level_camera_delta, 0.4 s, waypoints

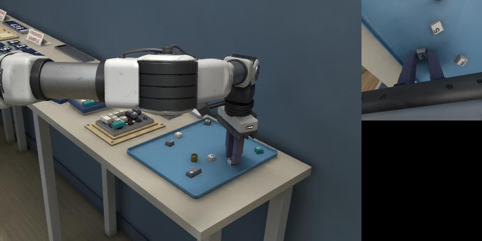R 148 565 939, -1 100 0, -39 0 92, 22. Base. Camera 593, 1 45 89, 100 -3 0

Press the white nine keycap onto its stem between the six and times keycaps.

R499516500 B500500500
